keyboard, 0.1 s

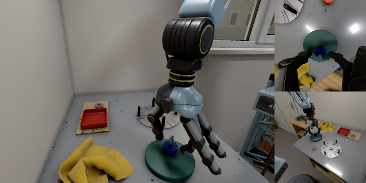R 108 287 332, 0 100 0, 77 0 -63, 54, tips 0 -40 176, 30 121 160, 0 38 178, -30 121 160. Camera 361, 1 38 92, 100 -3 0

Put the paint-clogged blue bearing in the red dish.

> f4 x8 thumb 0 1 0 middle 0 -1 0
